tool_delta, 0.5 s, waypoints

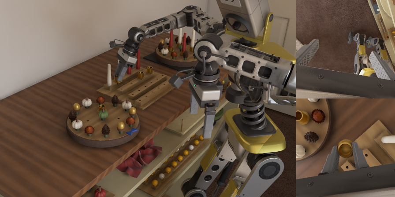R -109 789 1608, -38 91 -18, -43 0 90, 28. L 158 558 885, 0 100 0, -18 0 98, 110. Base. Camera 914, 2 49 87, 100 -3 0

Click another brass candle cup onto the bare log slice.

R635381540500500500472 L500500500 B500500500
